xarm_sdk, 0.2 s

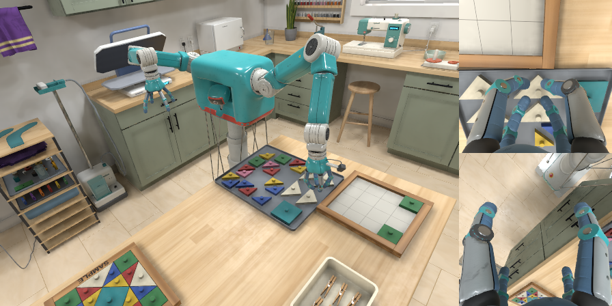R 417 -40 297, 0 0 -100, 0 100 0, 126, tips 0 -73 123, 72 0 123, 0 72 123, -72 0 123. L 223 671 88, 1 14 -99, 70 71 10, 26, tips 0 19 124, 20 0 123, 0 -20 124, -19 0 124. Base. Camera 922 1034 766, -53 -64 -56, -73 68 -10
right.set_servo_cartesian([417.1, -39.8, 296.9, -180.0, -0.1, 179.9])
right.set_gripper_position(850)
right.move_thumb(0.0, -72.6, 123.2)
right.move_index(72.4, 0.0, 123.3)
right.move_middle(0.0, 72.4, 123.3)
right.move_ring(-72.4, 0.0, 123.3)
left.set_servo_cartesian([222.7, 670.9, 87.6, 174.0, -5.2, 136.0])
left.set_gripper_position(174)
left.move_thumb(0.0, 19.2, 123.6)
left.move_index(19.7, 0.0, 123.4)
left.move_middle(0.0, -19.9, 123.6)
left.move_ring(-19.5, 0.0, 123.6)
base.move(0.0, 0.0, 0.0)

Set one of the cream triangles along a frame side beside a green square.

right.set_servo_cartesian([417.1, -39.8, 297.0, -180.0, -0.1, 179.9])
left.set_servo_cartesian([226.0, 621.1, 82.9, 176.8, -2.9, 136.3])
left.set_gripper_position(171)
left.move_index(19.8, 0.0, 123.3)
left.move_middle(0.0, -20.1, 123.6)
left.move_ring(-19.6, 0.0, 123.5)
base.move(-0.1, 0.0, 0.0)
